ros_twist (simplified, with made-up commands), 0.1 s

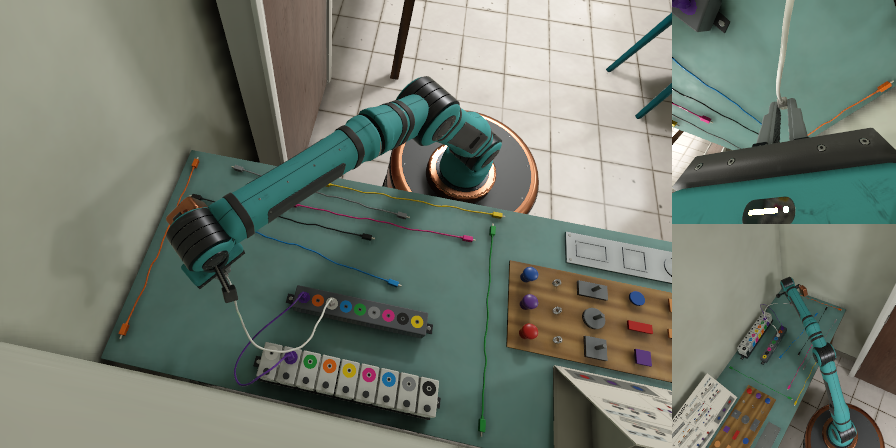R 954 -263 157, -2 -12 -99, 98 -19 1, 12. Camera 1042 87 1002, -35 -23 -91, -59 81 2

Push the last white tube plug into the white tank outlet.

twist: {linear: {x: 0.086, y: 0.219, z: 0.156}, angular: {x: 1.22, y: -0.28, z: -0.21}}
gripper: {position: 0.000}
